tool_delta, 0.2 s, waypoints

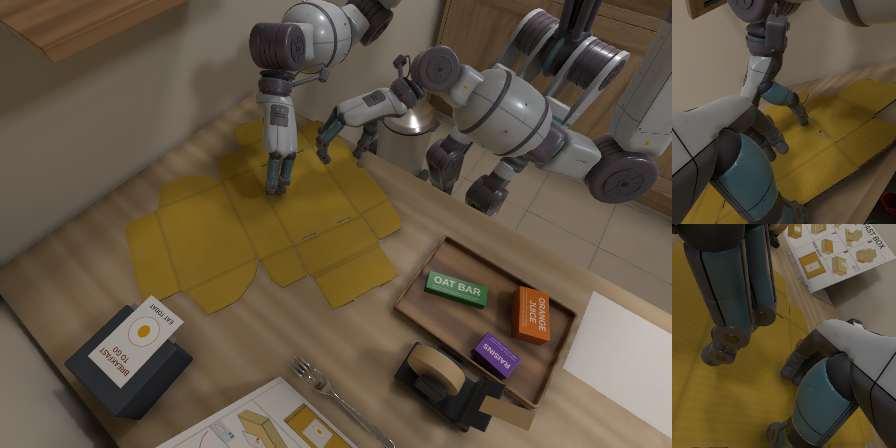R -133 578 513, -26 96 -6, 12 -3 -99, 61, tips 18 17 152, 28 99 154, 6 98 154. L 10 562 565, -33 93 -15, 85 37 37, 69, tips 22 -10 153, 30 -99 155, 6 -99 154. Base. Camera 1381, 0 84 55, 100 0 0

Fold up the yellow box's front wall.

R506497526503501499499t503501501i502500501m500500500 L498491500501500500485t499482499i500500500m500500500 B500500500
